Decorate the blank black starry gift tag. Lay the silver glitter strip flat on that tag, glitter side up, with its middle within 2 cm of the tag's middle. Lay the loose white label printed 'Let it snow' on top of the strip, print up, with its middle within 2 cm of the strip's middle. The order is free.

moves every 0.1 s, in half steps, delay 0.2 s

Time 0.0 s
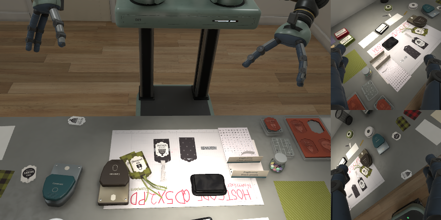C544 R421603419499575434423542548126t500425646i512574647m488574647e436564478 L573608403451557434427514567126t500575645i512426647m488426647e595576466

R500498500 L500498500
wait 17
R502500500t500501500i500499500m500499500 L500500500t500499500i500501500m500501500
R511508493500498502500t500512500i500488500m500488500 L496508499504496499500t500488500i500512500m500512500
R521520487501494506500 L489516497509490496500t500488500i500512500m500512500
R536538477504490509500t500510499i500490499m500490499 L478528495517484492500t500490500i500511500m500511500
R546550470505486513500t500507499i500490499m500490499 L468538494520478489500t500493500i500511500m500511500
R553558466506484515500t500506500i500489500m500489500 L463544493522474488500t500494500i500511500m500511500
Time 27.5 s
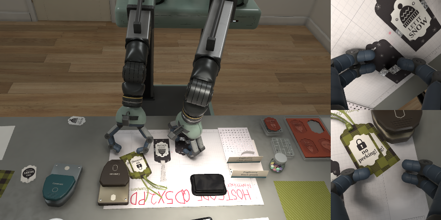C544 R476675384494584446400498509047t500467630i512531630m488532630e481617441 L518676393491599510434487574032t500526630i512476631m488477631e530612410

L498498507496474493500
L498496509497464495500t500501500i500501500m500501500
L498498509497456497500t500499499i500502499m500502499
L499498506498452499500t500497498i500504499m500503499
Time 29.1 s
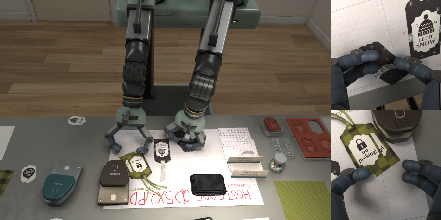C544 R476675384494584446400498509047t500467630i512531630m488532630e481617441 L518677396487599504404487526021t500521631i512482630m488482630e533612417

Lm500498501
Lt500499499
hold
Li500498502m500498502
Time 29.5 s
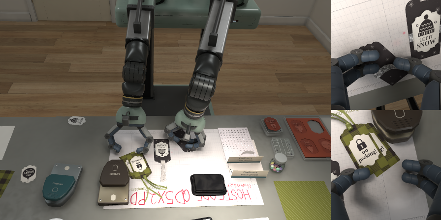C544 R476675384494584446400498509047t500467630i512531630m488532630e481617441 L518677396487599504404487526021t500520630i512482630m488482630e533612417

hold
L500500498
L501496498502502500500i500497502
L501496494502508500500
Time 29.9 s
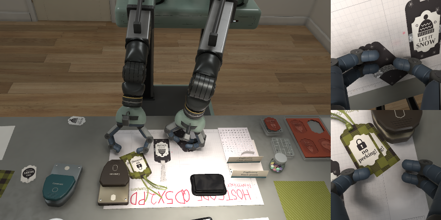C544 R476675384494584446400498509047t500467630i512531630m488532630e481617441 L518677396487599504404487526020t500520629i512482630m488482630e533612417

L501498489502518500500m500498501
L502498485500528500500m500500499
L503500481500538502500m500501499
L505500478500544502500t500500501i500500499
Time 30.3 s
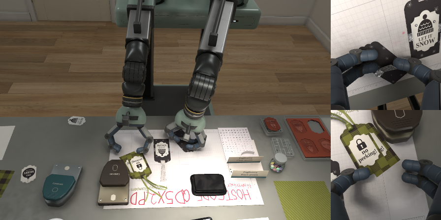C544 R476675384494584446400498509047t500467630i512531630m488532630e481617441 L518676395488599505405487529022t500520629i512480632m488480632e532611416

L504500476500546500500i500501499
L504500476500546500500i500502499
L503500479500546500500
L503500481500540500500
